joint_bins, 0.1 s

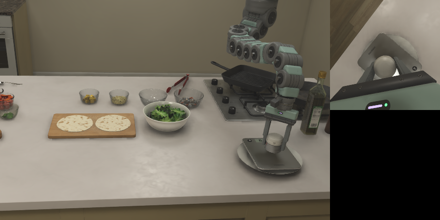R joints -21 29 -32 5 -10 -34 43, 391 614 89, 15 12 -98, 62 -78 0, 61. Torso joints 283. Base. Camera 1275 1623 831, -35 -83 -44, -93 36 6

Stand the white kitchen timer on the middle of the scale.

129 129 128 125 132 131 130 102 128 128 128 128
